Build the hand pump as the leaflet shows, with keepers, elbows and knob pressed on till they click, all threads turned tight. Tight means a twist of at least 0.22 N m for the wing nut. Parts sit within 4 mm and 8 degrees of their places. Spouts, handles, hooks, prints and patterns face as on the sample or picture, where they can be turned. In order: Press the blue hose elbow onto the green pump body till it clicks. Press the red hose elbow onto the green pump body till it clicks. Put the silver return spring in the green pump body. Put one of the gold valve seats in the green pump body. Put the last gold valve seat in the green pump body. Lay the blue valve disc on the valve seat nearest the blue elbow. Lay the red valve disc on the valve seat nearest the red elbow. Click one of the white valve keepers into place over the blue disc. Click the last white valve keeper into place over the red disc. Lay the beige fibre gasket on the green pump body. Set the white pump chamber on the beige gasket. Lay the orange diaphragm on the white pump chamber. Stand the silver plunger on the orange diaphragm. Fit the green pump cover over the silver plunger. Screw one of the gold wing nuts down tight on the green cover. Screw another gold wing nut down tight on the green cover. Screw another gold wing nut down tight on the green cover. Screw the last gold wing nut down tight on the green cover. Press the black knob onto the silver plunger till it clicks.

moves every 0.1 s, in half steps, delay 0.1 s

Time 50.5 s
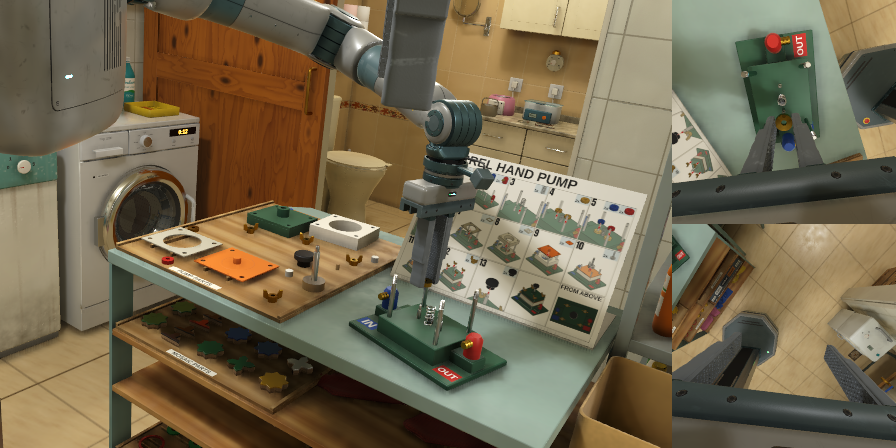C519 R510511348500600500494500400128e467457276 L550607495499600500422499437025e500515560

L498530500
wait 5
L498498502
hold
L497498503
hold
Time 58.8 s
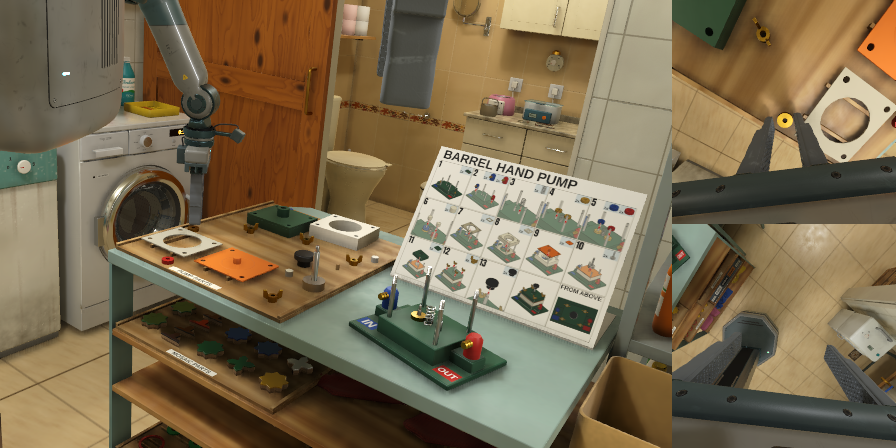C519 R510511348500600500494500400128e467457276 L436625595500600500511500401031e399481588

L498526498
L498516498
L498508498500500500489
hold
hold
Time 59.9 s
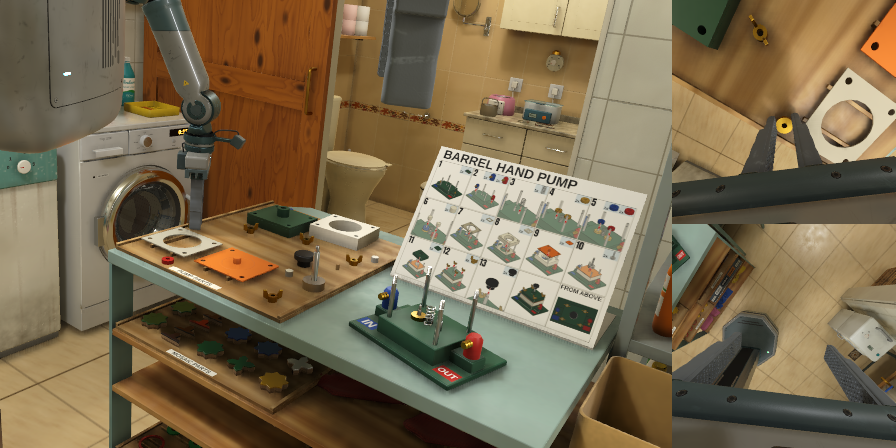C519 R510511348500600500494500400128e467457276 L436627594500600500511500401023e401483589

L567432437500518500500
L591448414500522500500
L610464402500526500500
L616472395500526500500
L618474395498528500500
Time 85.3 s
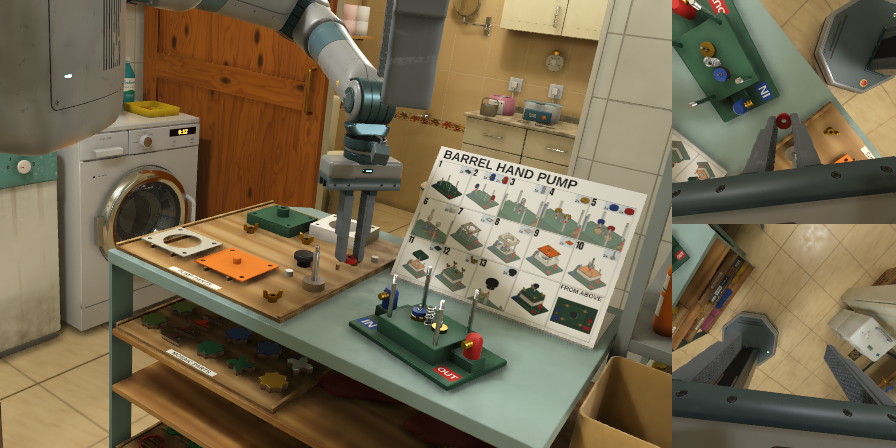C519 R510511348500600500494500400128e467457276 L521601503499600500408499461021e483505576

L638468433498470498500
L633478436500472498500
L620504443500474498500
L599532451500478498500
L569560466500484498500e551532436
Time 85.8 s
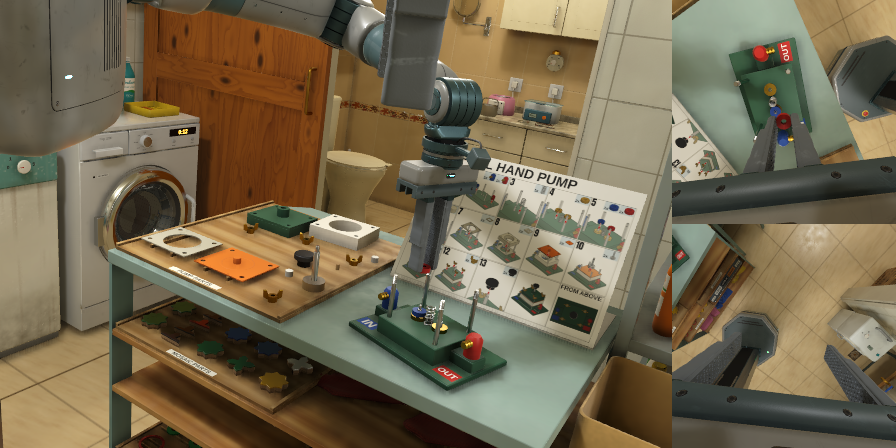C519 R510511348500600500494500400128e467457276 L549598490499600500418499442021e503505559

L544574479500490498500
L520572492
L507558497
L500534502
hold
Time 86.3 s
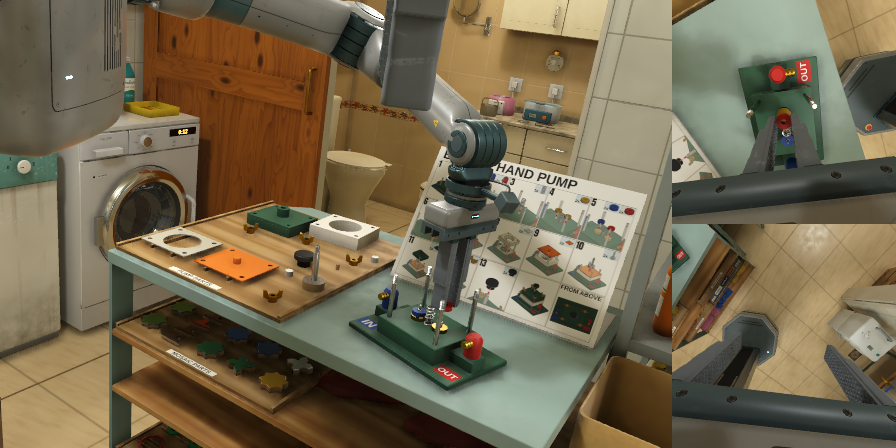C519 R510511348500600500494500400128e467457276 L557611485499600500422500437021e510512549

hold
hold
L498500500
L498502502
L497506503
L497510503
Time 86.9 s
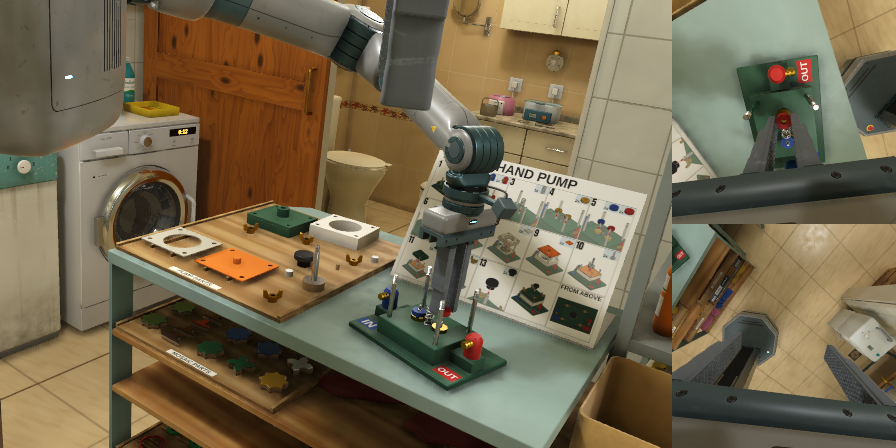C519 R510511348500600500494500400128e467457276 L557613486500600500422500437021e510513549

L497512503
L498512502
L498512502
L498512500
L498512500
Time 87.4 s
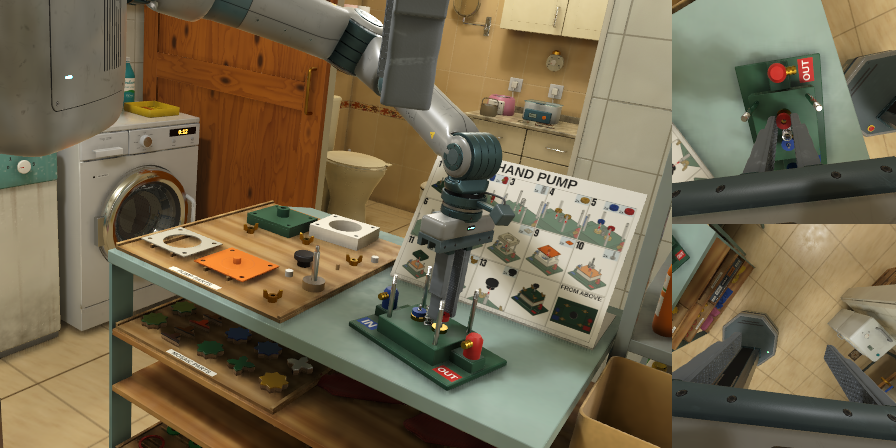C519 R510511348500600500494500400128e467457276 L557616486500600500422500437021e510515549

L498512500
L498512500
L498512502
L498512502
hold
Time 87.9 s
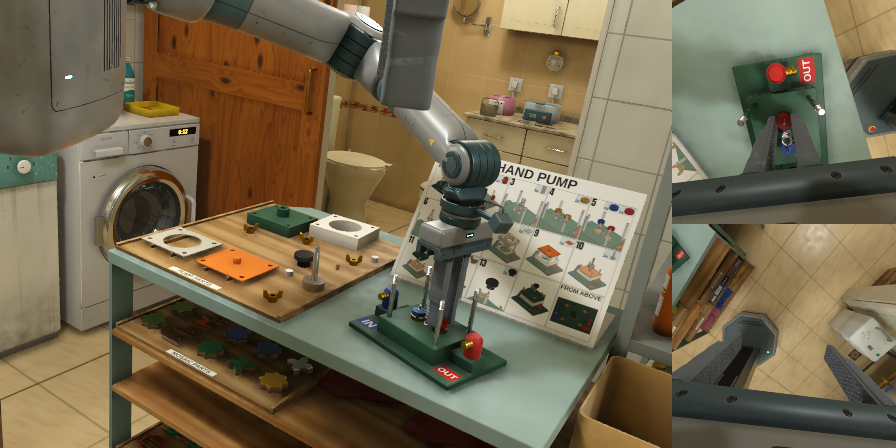C519 R510511348500600500494500400128e467457276 L557619486500600500422500437021e510517548

hold
L498498502
hold
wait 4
L498498500500498500513
hold
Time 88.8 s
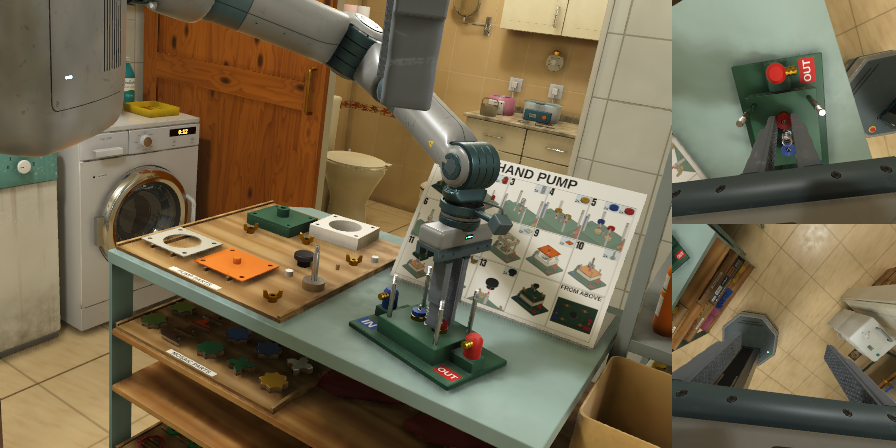C519 R510511348500600500494500400128e467457276 L557619486500600500422500437021e510517548

hold
hold
L498492502
L498478502
L498456502
L497424503
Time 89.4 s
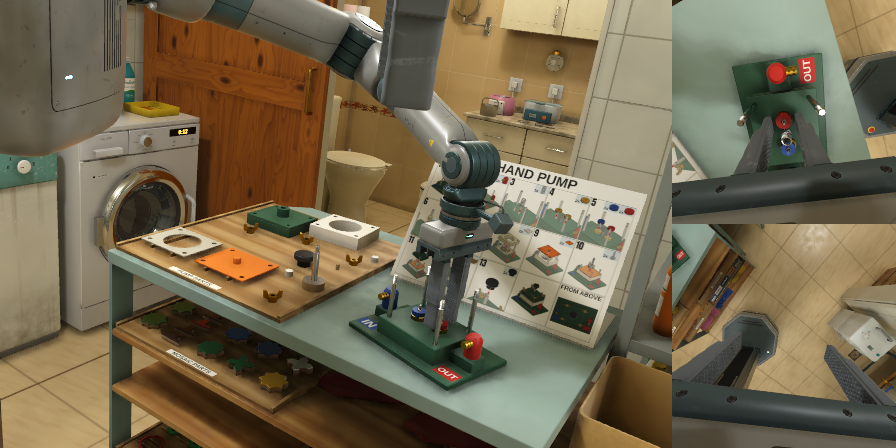C519 R510511348500600500494500400128e467457276 L557618486500600500423500437034e510516548

L495400513500500500495
L491388533500498500500
L483400558500496500500
L475432593500494500500
L467472620500492500500e430472574
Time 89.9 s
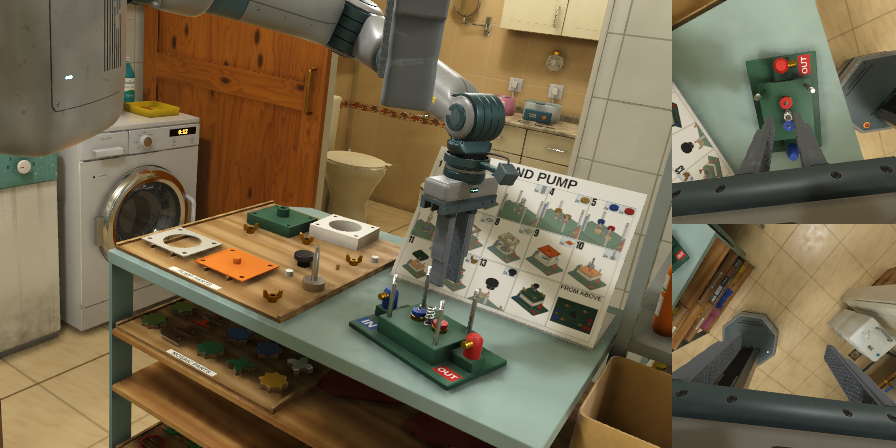C519 R510511348500600500494500400128e467457276 L556599490500600500423500436029e506507555

L465508636500490500500
L462532641500488500500
L462544643500488500500
L462548643500490500500
L463548643500490500500
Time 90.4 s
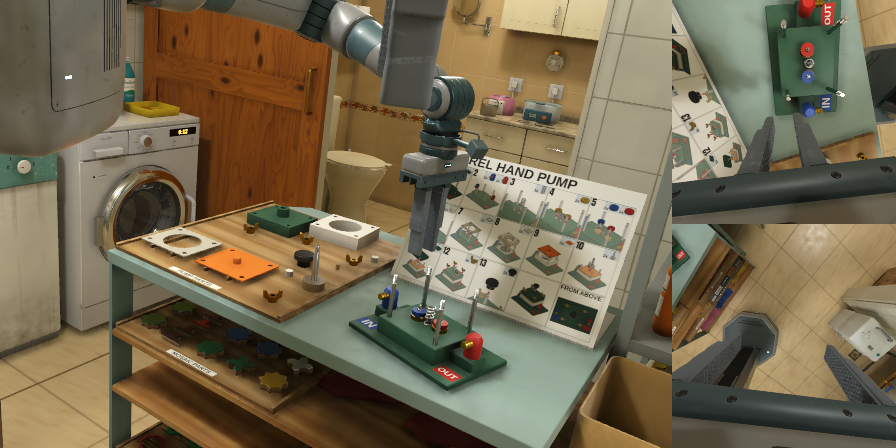C519 R510511348500600500494500400128e467457276 L549600518500600500428500431029e489504572

L462548643502490500500
L463546643502488500500e432500536
L463546643502490500500e444498528
L463546643500490500500
L465544636500490500500
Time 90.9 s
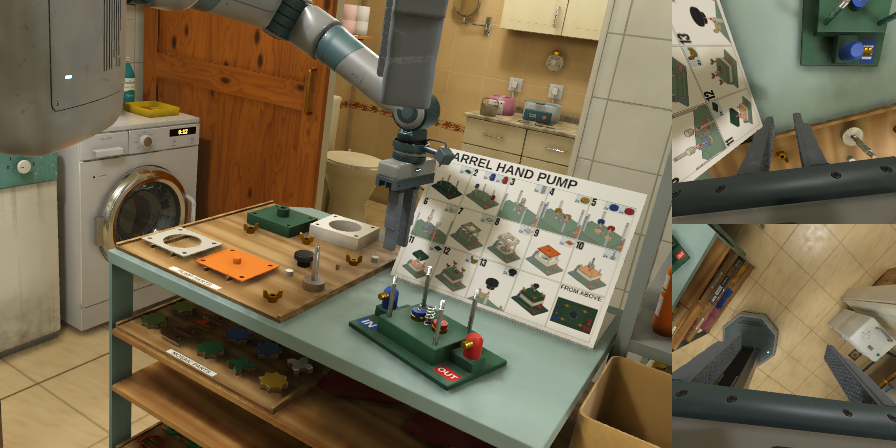C519 R510511348500600500494500400128e467457276 L542610549500600500434500425029e473505581

L472538623500490498500
L480532598502492498500
L491524568
L497522538
L502524519500498500500
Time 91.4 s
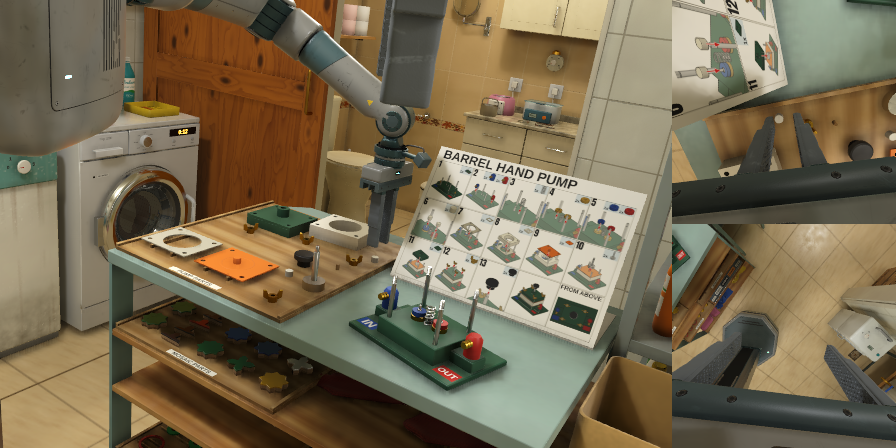C519 R510511348500600500494500400128e467457276 L537619573500600500438500421029e466506584

L501524506
L500516500
hold
hold
hold
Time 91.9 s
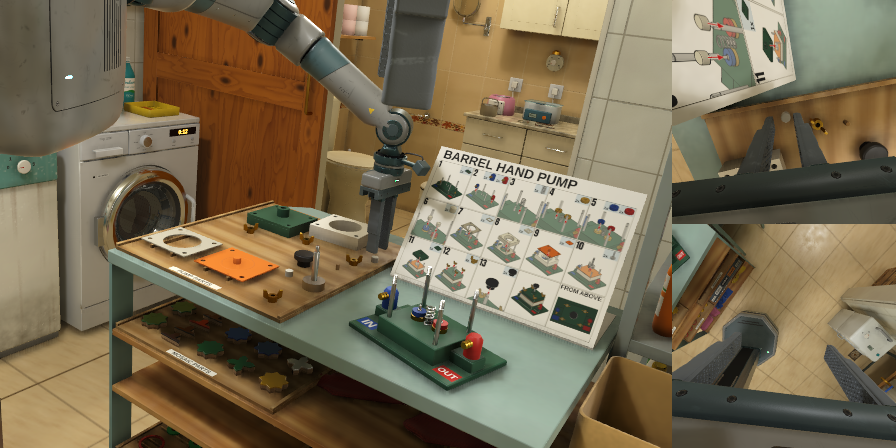C519 R510511348500600500494500400128e467457276 L538624576500600499439499421029e467508583

hold
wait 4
L497510495
L495522493
L495532493
L497532497
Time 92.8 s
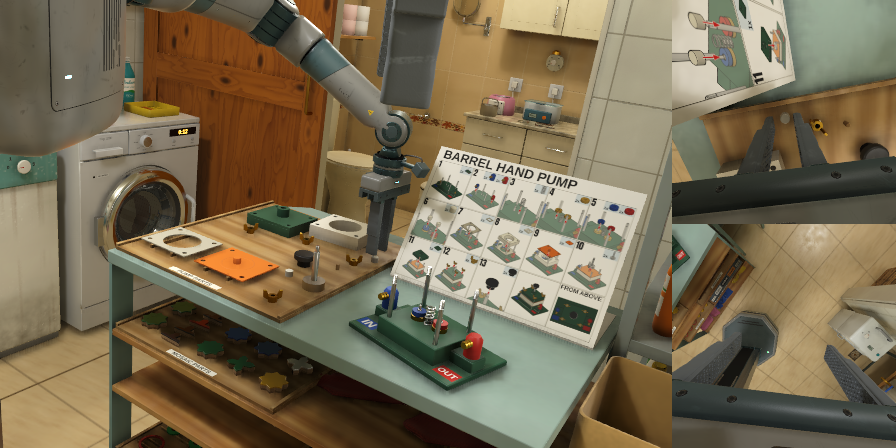C519 R510511348500600500494500400128e467457276 L538625575500600500439500421029e468509583

L498522498
L496510499502500500471
hold
hold
hold
